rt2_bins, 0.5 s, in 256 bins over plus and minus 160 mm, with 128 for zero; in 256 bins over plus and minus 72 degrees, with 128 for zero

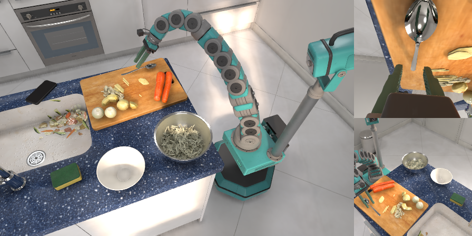R 572 -373 927, 63 -1 -77, 0 100 0, 34. Camera 711 583 1695, -21 -57 -79, -94 35 0

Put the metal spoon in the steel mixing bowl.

0 140 130 106 128 128 128 146
